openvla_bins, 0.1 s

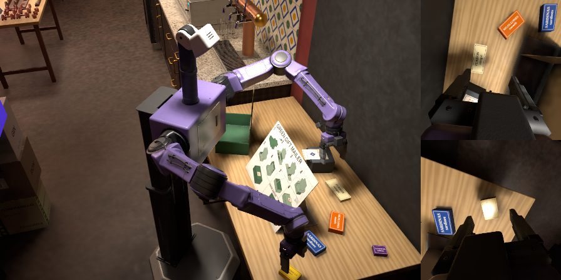R 297 435 1319, 11 82 55, -73 45 -52, 82. L 534 80 1605, 10 91 40, -95 20 -22, 87. Base. Camera 1279, -3 -78 -62

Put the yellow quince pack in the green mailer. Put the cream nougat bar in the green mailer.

128 128 128 128 128 128 221 138 141 136 128 128 128 237 128 128 128
